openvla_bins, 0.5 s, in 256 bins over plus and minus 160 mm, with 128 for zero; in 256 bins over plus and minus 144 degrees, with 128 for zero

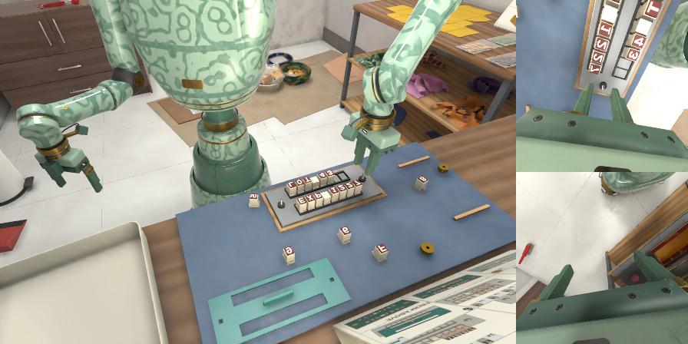R -504 36 851, 5 73 69, 97 11 -19, 110. L 256 -17 728, 5 73 68, -40 -61 68, 32. Base. Camera 585, -5 -73 -69

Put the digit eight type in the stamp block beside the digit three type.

128 128 128 128 128 128 255 222 136 122 128 125 124 81 128 128 128
